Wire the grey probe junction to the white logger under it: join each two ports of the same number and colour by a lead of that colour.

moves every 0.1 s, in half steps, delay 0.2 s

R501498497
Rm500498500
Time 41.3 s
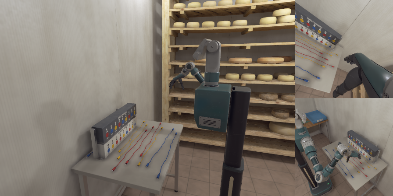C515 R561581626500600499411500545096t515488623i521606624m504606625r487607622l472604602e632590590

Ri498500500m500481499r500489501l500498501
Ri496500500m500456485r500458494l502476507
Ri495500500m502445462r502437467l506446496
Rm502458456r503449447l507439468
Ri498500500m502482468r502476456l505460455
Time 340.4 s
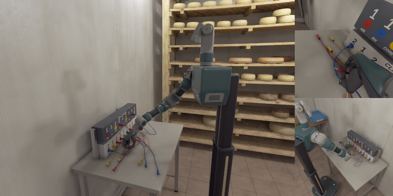C515 R461673534504598479402500479001t518535606i519557608m507544563r490541557l479541552e546601596

R506426512492536502500
R509426513492538502500
R508426512492540502500r500502499
R506428512494540501500
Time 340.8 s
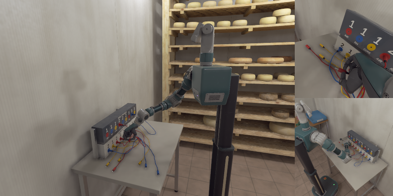C515 R461658538498596474400498504001t518535606i519557608m507545563r490542556l478542551e552600601

R507434514493538499500
R512448523491538500500
R515464533492538502500e520502508
R517480543494538501500
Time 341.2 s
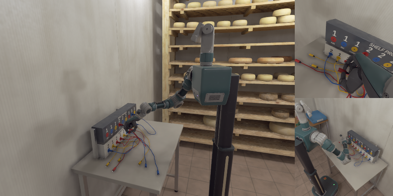C515 R462643541489595470405499532001t518535606i519557608m507545563r490543555l478542551e556602601

R519492551494538501500
R521500554492538502500
R523500553492538502500
R523498553492538502500
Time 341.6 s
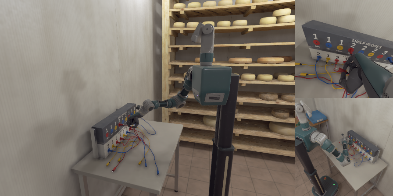C515 R465640551480593469418501557001t518535606i519557608m507545563r490543555l478542551e562603602

R520498553492538502500
R520500553494538501500
R520500553493538499500e522502500
R520500553491540500500e521502501
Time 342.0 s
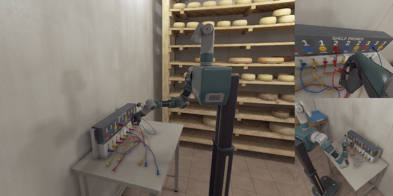C515 R469639563470591470437505577001t518535606i519557608m507545563r490543555l478542551e569604603

R520498553492540502500
R520500553494538501500
R520498553494538501500
R520500553492538502500
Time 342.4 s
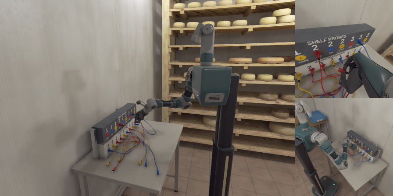C515 R473640575462589474461510592001t518535606i519557608m507545563r490543555l478542551e574605602

R520498553492538502500
R520498553494538501500e511504495
R520498553494540501500e506504495
R517500552491540500500
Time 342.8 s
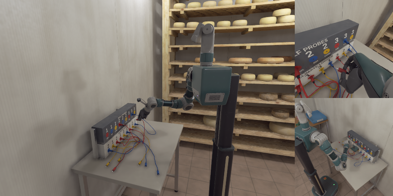C515 R476640587455587481487515598001t518535606i519557608m507545563r490543555l478542551e578607600

R511500548491538500500
R494502541494536501500
R477504534494534501500
R463508524496526500500
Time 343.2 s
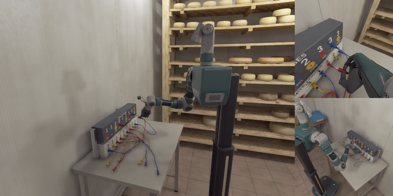C515 R479640598450586489515521597001t518535606i519557608m507545563r490543555l478542551e579609598

R457508517498516501500
R467506510
R481502507500502500500e479494504
R492500502
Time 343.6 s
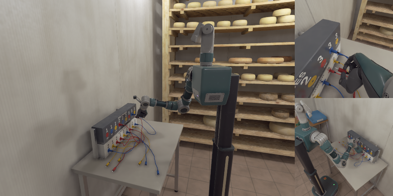C515 R470642604449586494530524592001t518535606i519557608m507545563r490543555l478542551e570611593

hold
R501498497
hold
hold
hold
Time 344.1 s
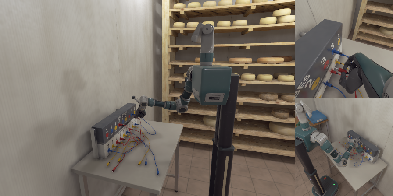C515 R468642604449586495531524592001t518535606i519557608m507545563r490543555l478542551e566610594

Rt500507497
hold
hold
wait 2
R495498503495500491500
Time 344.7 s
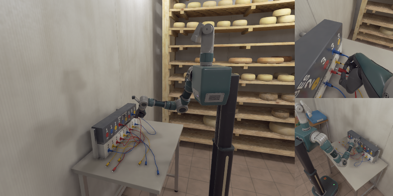C515 R468642604449586495531524592001t518535606i519557608m507545563r490543555l478542551e567610594

R486496507494500483500
R479496508494500479500
R481498507494500480500
R483498506495500487500
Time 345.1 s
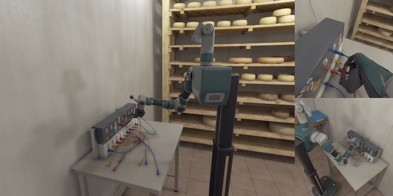C515 R467642605456589492532524591001t518535606i519557608m507545563r490543555l478542551e563609594

R485496505496500493500
R488496504
R492498502
R494500501
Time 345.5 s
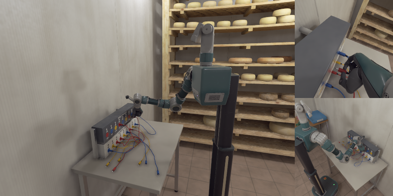C515 R463642607464593489535524591001t518535606i519557608m507545563r490543555l478542551e554607593

R496498500
R496498500
R496498500
R497498499
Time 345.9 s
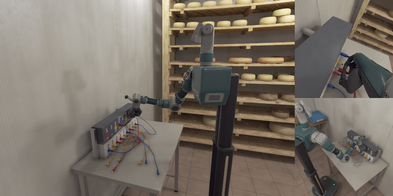C515 R461642607464593489534524591001t518535606i519557608m507545563r490543555l478542551e552606593

hold
hold
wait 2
R499498498t501515492i502485491m500500501r500499501l500499501
Rt503525483i505477482r500499502
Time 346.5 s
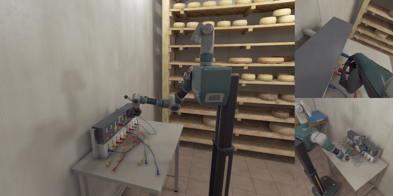C515 R460642608464593489534524591001t518535606i519557608m507545563r490543555l478542551e552606593

R497498499t505529477i506473476r500500501
R496498500t505529477i506472475l501501500
R494498501t505530477m500500499
R492498502t505529477r500500499
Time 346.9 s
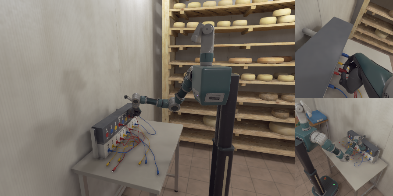C515 R460642607464593489534524591000t517536606i519557608m507545564r490542557l478541552e551606592

R488498504i507471474l500500499
R487498505
R488496504
R487496505
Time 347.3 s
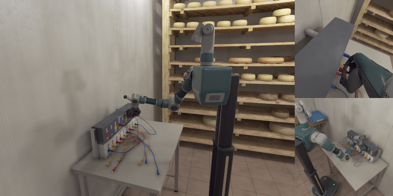C515 R459642608464593489534524591000t517537606i518558608m507545563r490543556l478542551e550605592

R485496506
R487496505
hold
hold
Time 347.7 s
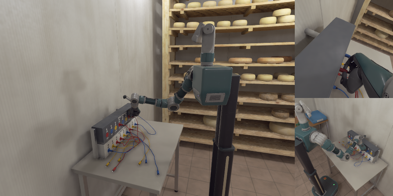C515 R458642608464593489535524591000t515538605i518559608m507545563r490543556l478542551e548605592

Rt508527479
hold
hold
R491496500
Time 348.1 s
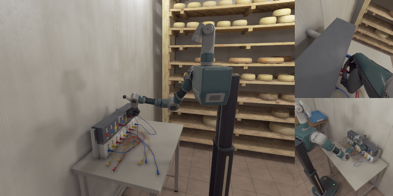C515 R457642608464593489534524591000t515538605i518559608m507545563r490543556l478542551e548605592

R489496501
R488496499
R489496501
R489496501
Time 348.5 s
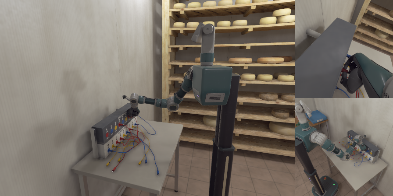C515 R457642608464593489535524591000t515538605i518559608m507545563r490543556l478542551e547605591

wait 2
R486496503
R481496503
R479496504
hold
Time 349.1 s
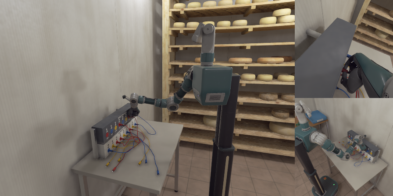C515 R456642608464593489535524590000t515538605i518559608m507545563r490543556l478542551e547604591

R490496503
R500496500t507521485i506475483
Rt502508496i502490496
R499498498t499500500i500501500
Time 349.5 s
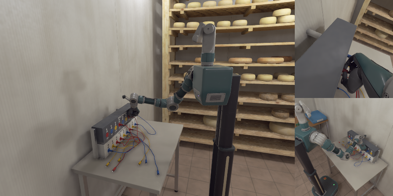C515 R456642608464593489535524590000t514539605i518559608m507545563r490543556l478542551e547604591

Rt500499500
Rt500498500i500502500
Rt500498500i499502500
Rt501494500i500504499m500500502r500499502l500499501
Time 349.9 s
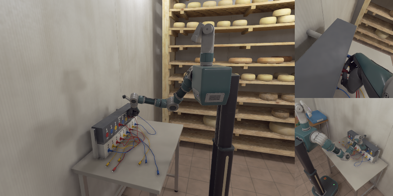C515 R456642608464592489535524591000t513537605i518561609m507545563r490543556l478542551e547605591

R504496498t502494501i499503499m500499506r500497503
Rt503496501i500502499r500498506l500499504
Ri500499500m500500506r500499504l501499503
R504498498t502496500i500502500m499500506r500500503l501499506
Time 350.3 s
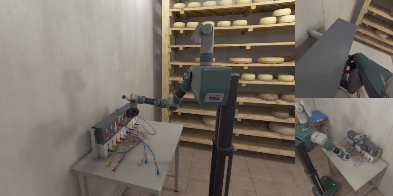C515 R456642608464593489534524591007t514532606i518564608m507544565r490541558l478541551e547605591

R505494497t501496500r500500502
R511488495r500500502l500499504
R519478493500498500500m500500501r500500502l500500502e512496514
R530472489500494500500r500500502
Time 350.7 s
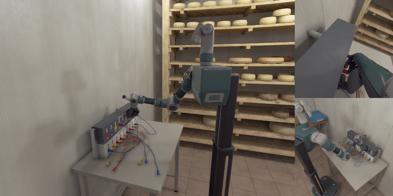C515 R456642608464593489534524591012t517528606i518566608m506544573r490540562l479540557e548605591

R545470484501486502500r500500502
R558472477502478504500
R564480467503470505500
R560490458503464505500
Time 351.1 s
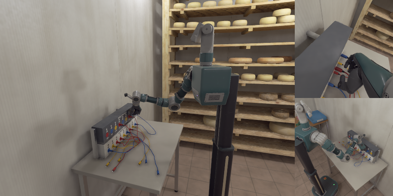C515 R462637606464592487530524592013t517527606i517567608m506544574r490540565l479539559e553605595

R547506442501462506500
R532518432501462506500e556502512
R523528423501462506500e546502506
R519530418503462505500e539504502
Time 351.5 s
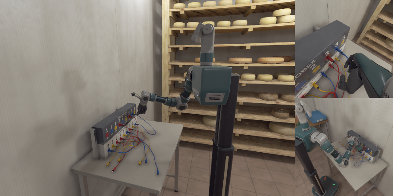C515 R474634598464591480506524597013t517527606i517567608m506544574r490540565l479539559e569607599

R518532417501462506500e535504498
R518532417502462508500e530504498
R518532417502464508500e529502499
R519532418501464506500
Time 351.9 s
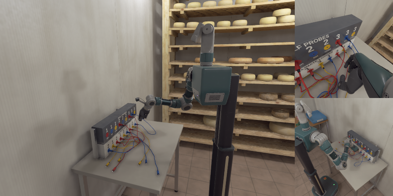C515 R478641581466590472478522595013t517527606i517567608m506544574r490540565l479539559e577607600

R517532419501462506500
R516532418501462506500
R516532418502462508500
R519532418502462508500e508502498
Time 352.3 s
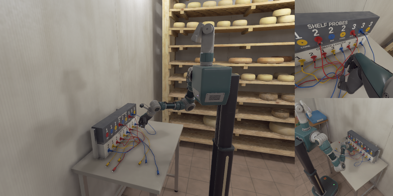C515 R482647564471589464453519586013t517527606i517567608m506544574r490540565l479539559e582608599

R519532418501462506500e502502499
R517530419501462506500e497504495
R516532418501462506500e495506491
R516532418502464508500e493506490
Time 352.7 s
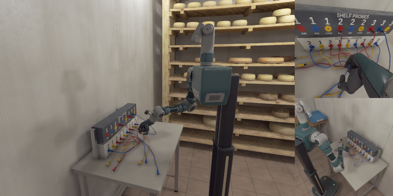C515 R485654547477588458430515570013t517527606i517567608m506544574r490540565l479539559e583610597

R516532418502464508500
R517532419501462506500
R517532419501462506500
R517532419501462506500
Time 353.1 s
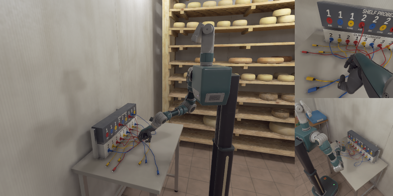C515 R489661530484587454413510549013t517527606i517567608m506544574r490540565l479539559e581611594

R515534423502462508500
R513536433501464506500e466502490
R512538444503466505500
R509538457503468505500
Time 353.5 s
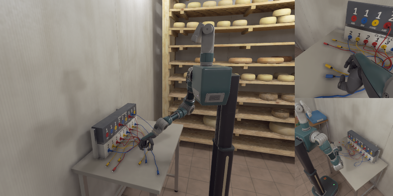C515 R492668513493587452403505523013t517527606i517567608m506544574r490540565l479539559e577613590

R507530470500474504500
R504520482499484503500
R503510492501492502500
hold
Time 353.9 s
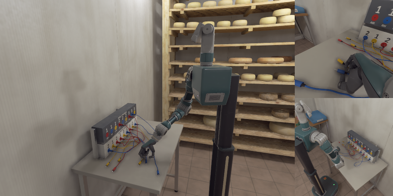C515 R494675503501588452400501500013t517527606i517567608m506544574r490540565l479539559e570613589

R503500496
hold
hold
hold
